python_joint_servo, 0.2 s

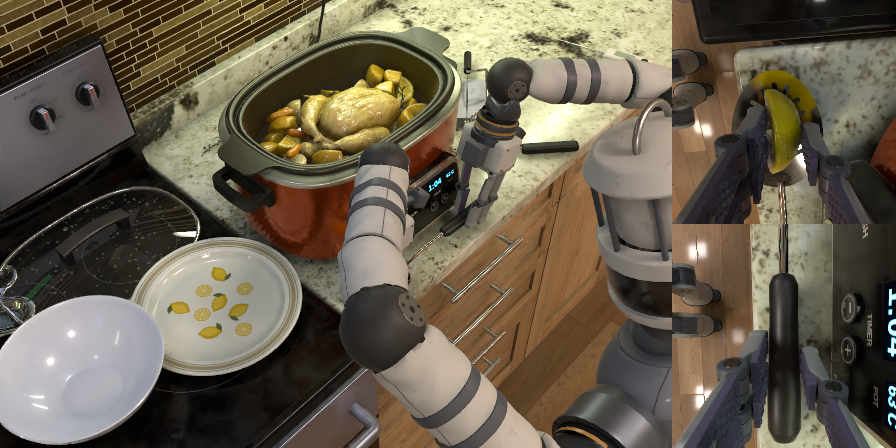R joints 138 41 82 94 -58 -84 -35, 432 -124 37, 1 31 -95, 100 -3 0, 23. L joints 157 17 57 86 -47 -79 138, 440 84 43, 5 0 -100, 100 -7 5, 25. Torso joints 391. Camera -76 625 941, 52 -46 -72, -70 -71 -5
right.servo_j([2.411, 0.713, 1.426, 1.636, -1.013, -1.470, -0.611])
right.gripper.move(0.023)
left.servo_j([2.733, 0.299, 0.993, 1.500, -0.822, -1.385, 2.414])
left.gripper.move(0.025)
torso.move(0.391)

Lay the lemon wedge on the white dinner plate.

right.servo_j([2.410, 0.715, 1.427, 1.636, -1.011, -1.469, -0.613])
right.gripper.move(0.000)
left.gripper.move(0.022)
